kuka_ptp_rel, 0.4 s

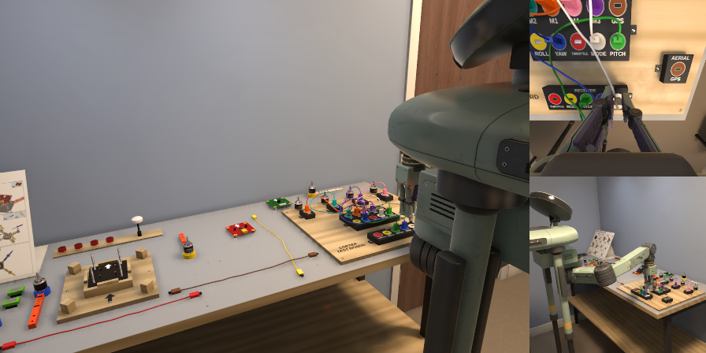R joints 90 100 -78 108 -77 98 -160, 604 -269 76, 0 0 -100, -1 -100 0, 12. Torso joints 592. Base. Camera -172 513 539, 88 -35 -31, -39 -92 -5

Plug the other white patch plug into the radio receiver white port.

PTP_REL {A1 -2.52, A2 0.82, A3 -1.40, A4 -2.82, A5 0.91, A6 2.00, A7 -0.32}
GRIP(7.0)
